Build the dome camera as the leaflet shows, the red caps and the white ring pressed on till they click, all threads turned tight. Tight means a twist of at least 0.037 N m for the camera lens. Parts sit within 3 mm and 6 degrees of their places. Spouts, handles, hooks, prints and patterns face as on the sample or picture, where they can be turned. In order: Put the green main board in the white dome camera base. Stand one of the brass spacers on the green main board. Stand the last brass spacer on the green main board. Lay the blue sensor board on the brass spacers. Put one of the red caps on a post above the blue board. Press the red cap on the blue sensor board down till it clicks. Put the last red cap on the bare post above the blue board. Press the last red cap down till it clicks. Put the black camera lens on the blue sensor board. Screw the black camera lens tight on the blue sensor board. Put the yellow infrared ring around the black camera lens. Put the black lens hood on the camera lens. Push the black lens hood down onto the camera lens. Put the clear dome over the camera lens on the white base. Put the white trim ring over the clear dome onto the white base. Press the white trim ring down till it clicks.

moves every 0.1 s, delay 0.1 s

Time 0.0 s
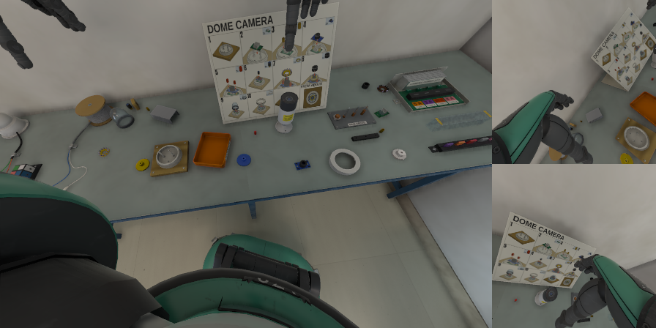C562 R519538339500600499527501596096t515488623i521606624m504606625r487607622l472604602e582518276 L413531329500600499473499404096t515512623i521394624m504394625r487393622l472396602e375539252 E516548

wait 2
R498502499499499502500
R494504498498499504500
R491507497497499507500e503502499
R487509495496498511500e505501498
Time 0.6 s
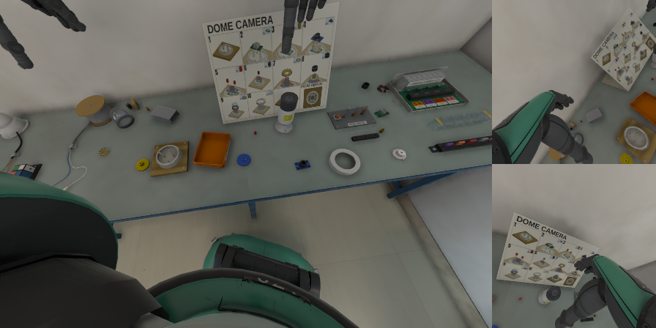C562 R516540339494600497526505596096t515488623i521606624m504606625r487607622l472604602e583519276 L413532329500600499473499404096t515512623i521394624m504394625r487393622l472396602e375539252 E516548

R484510493494498514500e507503497
R481511490492498517500e507505497
R478511488490498520500e508507496
R474509486488499523500e508508496
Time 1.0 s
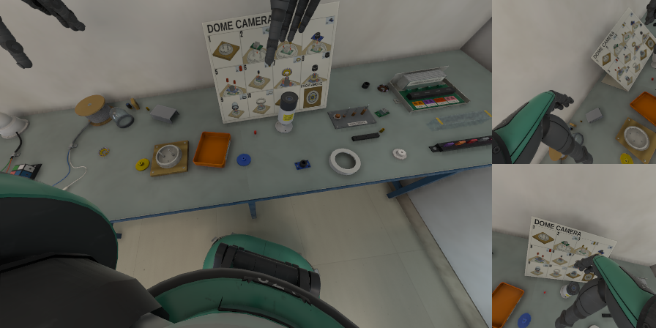C562 R507545334470594485520522596096t515488623i521606624m504606625r487607622l472604602e586521274 L413532329500600499473499404096t515512623i521394624m504394625r487393622l472396602e375539252 E516548

R472506483486501527500e510509495
R471502481484502530500e512510494
R471495481482504532500e512510494
R472488482478507534500e512511493
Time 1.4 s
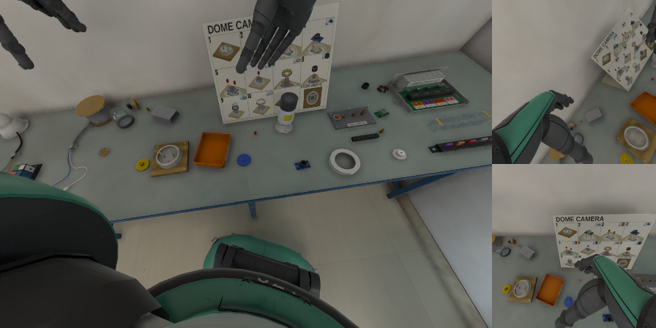C562 R493544326434567467507549587096t515488623i521606624m504606625r487607622l472604602e590525272 L413532329500600499473499404096t515512623i521394624m504394625r487393622l472396602e375539252 E516548

R475480485475509536500e512512492
R480473490472512538500e513512491
R487468496469514539500e514512490
R496464506466517539500e514513489
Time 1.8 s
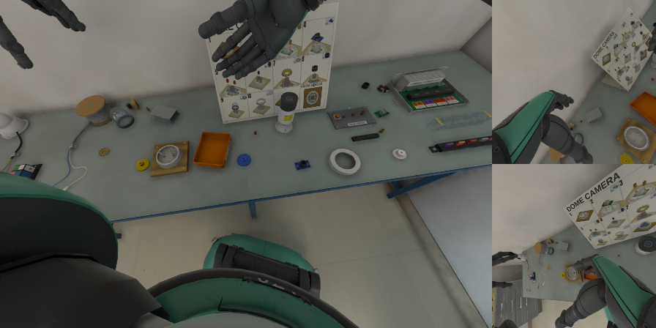C562 R483531321406507466484578560096t515488623i521606624m504606625r487607622l472604602e595529269 L413531329500600499473499404096t515512623i521394624m504394625r487393622l472396602e375539252 E516548

R506463517463519539500e513513488
R517467526460521539500e513513487
R528475536457522539500e514513486
R538487544455523538500e513513486
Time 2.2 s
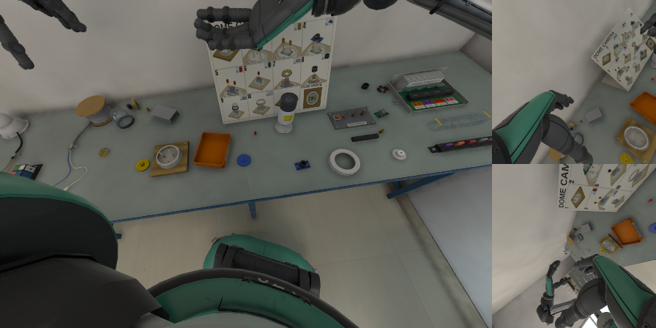C562 R490515334416446510449583521096t515488623i521606624m504606625r487607622l472604602e601535264 L414532329500600499473499404096t515512623i521394624m504394625r487393622l472396602e375540252 E516548

R547501549453525537500e513513485 L500499500
R555516549452526536500e513512484
R559533545452526534500
R561549538451526532500
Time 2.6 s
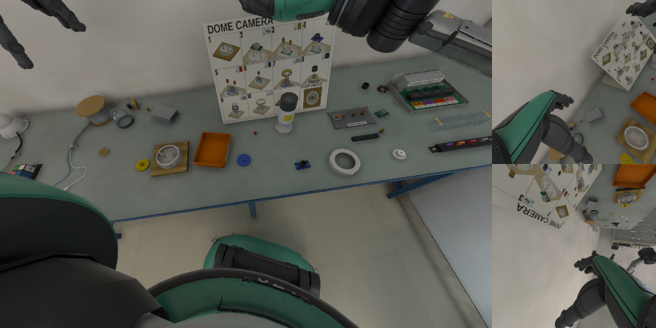C562 R514522357465446576414551498096t515488623i521606624m504606625r487607622l472604602e606540257 L413532329500600499473499404096t515512623i521394624m504394625r487393622l472396602e375539252 E516548

R560562528451526531500
R557573516451526529500e510509484
R553579502452525526500e509509484
R549574490454526526500
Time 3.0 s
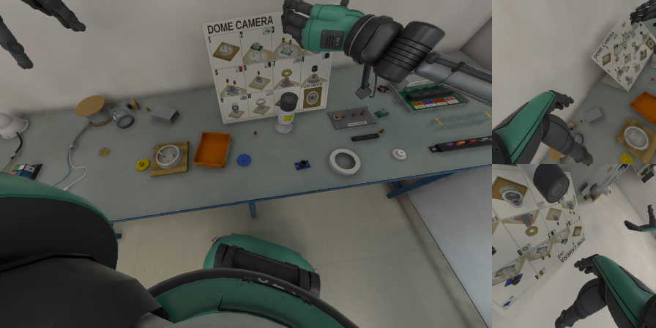C562 R541555365512509599401513511096t515488623i521606624m504606625r487607622l472604602e611543250 L413532329500600499473499404096t515512623i521394624m504394625r487393622l472396602e375539252 E516548

R546555484457528528500
R543530483462529529500
R538509483467529529500e505499493
R531500481471528527500e503501494
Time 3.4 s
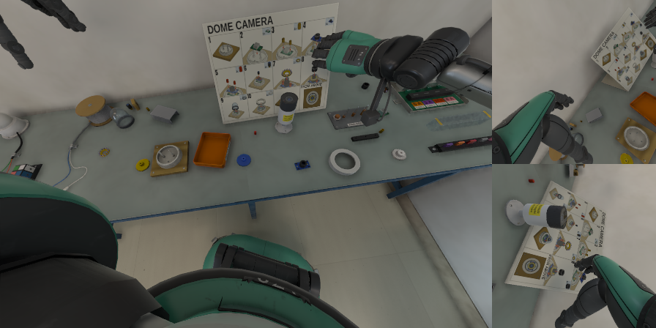C562 R560572357531569565415489551096t515488623i521606624m504606625r487607622l472604602e614544245 L413532329500600499473499404096t515512623i521394624m504394625r487393622l472396602e375539252 E516548

R524497478474525525500e503500495
R518494477477522522500e503498495
R513495476479519519500e503499496
R510493478481516516500e502499496
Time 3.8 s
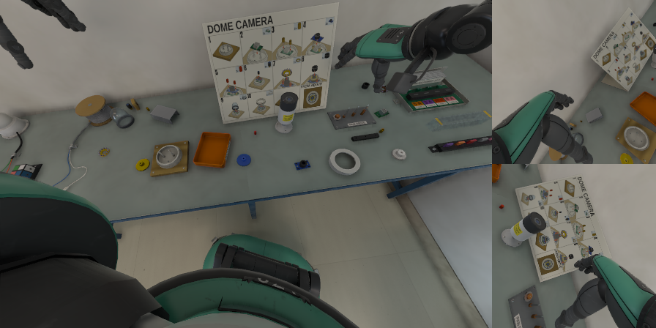C562 R568572346518595527441489580096t515488623i521606624m504606625r487607622l472604602e615544243 L413531329500600499473499404096t515512623i521394624m504394625r487393622l472396602e375539252 E516548

R507493480484513514500e502499497
R505493483487511511500e502499497
R503495485489508509500e501500498
R502495489492506506500
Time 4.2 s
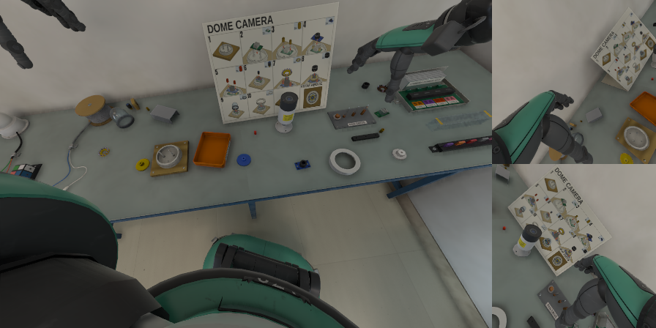C562 R570569337503600504457498590096t515488623i521606624m504606625r487607622l472604602e616544241 L413531329500600499473499404096t515512623i521394624m504394625r487393622l472396602e375539252 E516548

R501497493495504504500
R500498497
hold
hold
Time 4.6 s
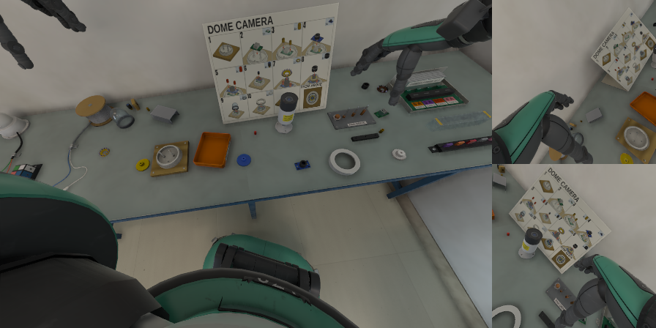C562 R570569335500600500461500592096t515488623i521606624m504606625r487607622l472604602e616543241 L413532329500600499473499404096t515512623i521394624m504394625r487393622l472396602e375539252 E516548

hold
E490491
E468470
E445447
E435437
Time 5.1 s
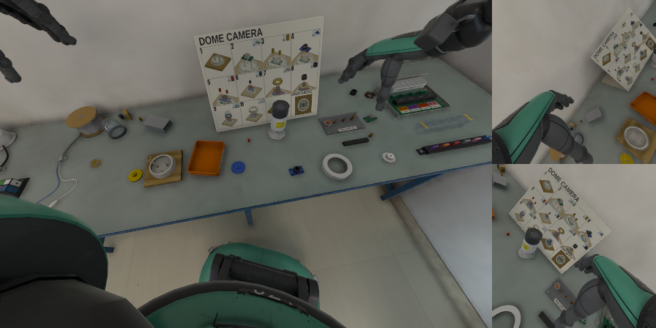C557 R559570340500600500451500587096t515488623i521606624m504606625r487607622l472604602e614545251 L404533318500600499483499401096t515512623i521394624m504394625r487393622l472396602e373541238 E510542

E448450
hold
hold
hold
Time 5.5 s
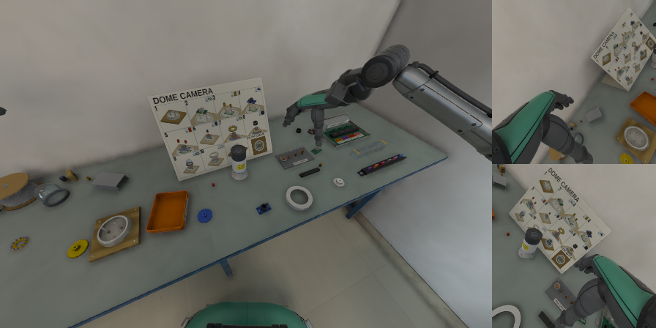C547 R539573346500600500437500578096t515488623i521606624m504606625r487607622l472604602e609548268 L390536297500600499500499400096t515512623i521394624m504394625r487393622l472396602e373544214 E500532

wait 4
Rm500497500
Ri498500500m500480498r500487501l500497502
Ri496500500m500453483r500460494l502476507
Ri495500500m502444459r502439468l506444494
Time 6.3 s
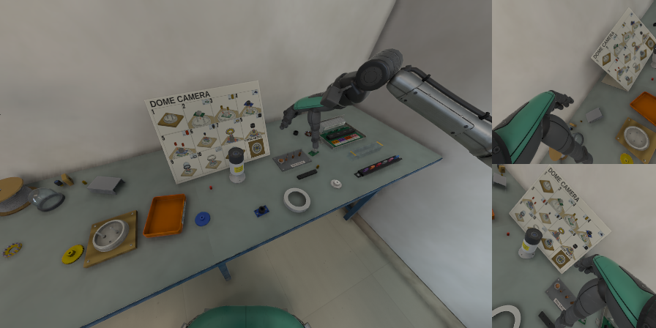C547 R538574346500600500437500578096t515488623i520606624m504594625r488599622l472603603e608548268 L389537297500600499500499400096t515512623i521394624m504394625r487393622l472396602e373544213 E500532

Rm502460454r503448451l507438465
Ri498500500m502483466r502474452l505461454
Rr501495473l502489464
Rl500500487
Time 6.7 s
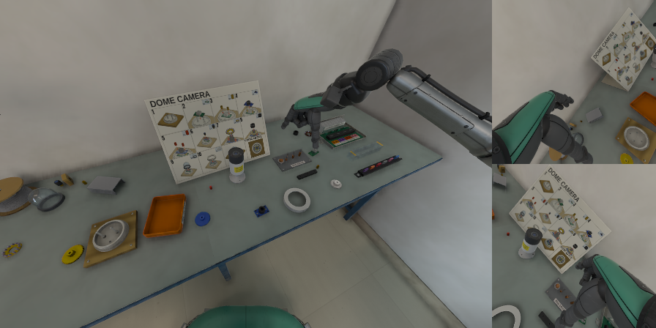C547 R538574346500600500437500578071t515488623i516604624m506544577r490540572l479537569e608548268 L389537297500600499500499400096t515512623i521394624m504394625r487393622l472396602e373544213 E500532

Rt500501500i500499500m500500499l500501494
R505504504t500506501i500493501r500500499
R512510510t500512501i500489501
R520518517t500515501i500486501
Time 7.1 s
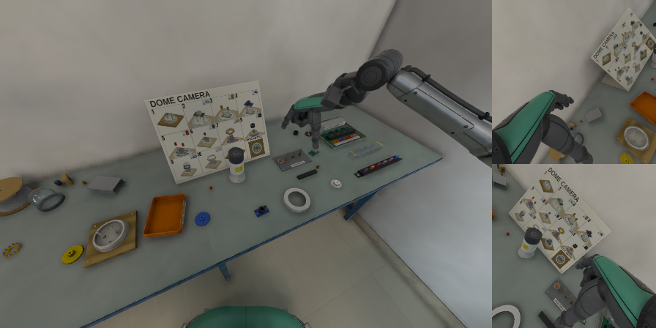C547 R540575347500600500437500578066t515491624i516600625m506543575r490540566l478539560e609549268 L390537297500600499500499400096t515512623i521394624m504394625r487393622l472396602e373544213 E500532

R528524523t499513500i499486500
R532529527t499512500i499487500
R534531529t500514500i500487500
R534531529t500514500i500488500
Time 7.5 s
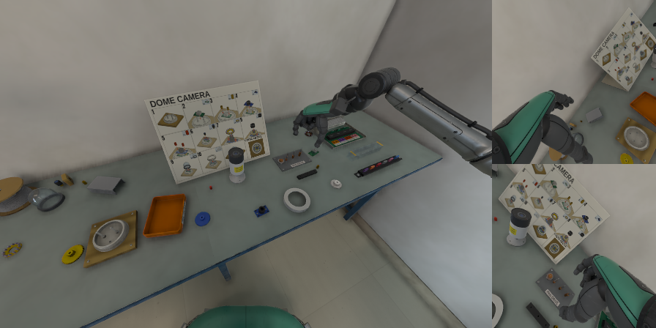C547 R552586357500600499437500578040t515508624i515583625m506543575r490540566l478539560e607552268 L389536297500600499500499400096t515512623i521394624m504394625r487393622l472396602e373544213 E500532

R533530528t501508500i501493500m500500499
R533529528t500498500i500499500m500500499
R531528526t500501500i500498500m500501500
R525523521t500504499i500494499m500500501
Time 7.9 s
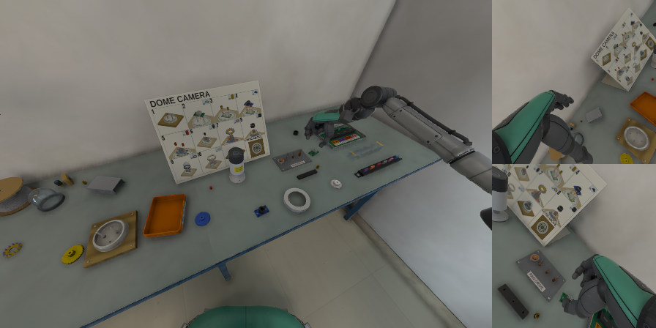C547 R566599369500600499437500578028t515516624i515575625m506543574r490540566l478539560e601555272 L389536297500600499500499400096t515512623i521394624m504394625r487393622l472396602e373544213 E500532

R517515515t501522496i502478495m500500498r500500498l501501498
R509507508t500502500i499500500m500500501r501500500l501500500
Ri499506501m500500501r500500501
Rm500500501r500500501
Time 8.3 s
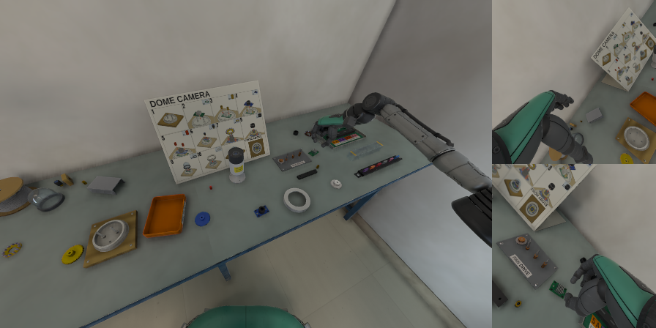C547 R572605375500600500437500578012t515527623i516565624m506544574r490540565l479539559e598556275 L389537297500600499500499400096t515512623i521394624m504394625r487393622l472396602e373544213 E500532

hold
R500500500
hold
hold
hold
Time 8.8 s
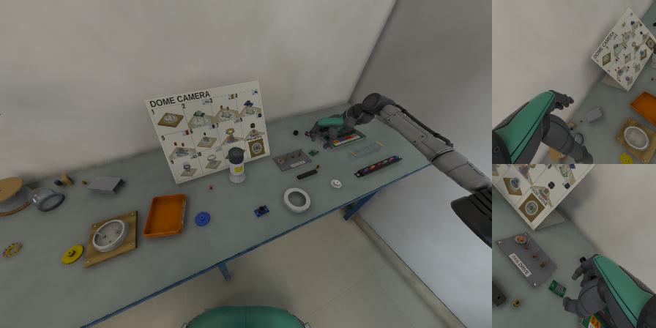C547 R572605375500600500437500578024t515520624i515573625m506543574r490540566l479539559e598556275 L389537297500600499500499400096t515512623i521394624m504394625r487393622l472396602e373544213 E500532

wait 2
R499501500
R499503500
R498504499500501500500
R498504499
R498504499
